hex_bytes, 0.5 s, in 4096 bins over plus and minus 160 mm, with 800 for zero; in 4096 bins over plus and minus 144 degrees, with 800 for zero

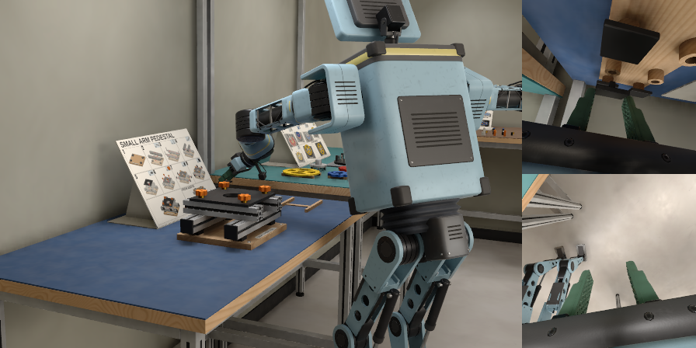R 660 316 2434, 1 100 0, 82 0 58, 48. L -131 460 2485, -66 64 39, -51 0 -86, 39. Base. Camera 525, 0 17 98, 100 -1 0

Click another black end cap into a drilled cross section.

80080080080080080090D709C304A77F49B47ECBCF800800800
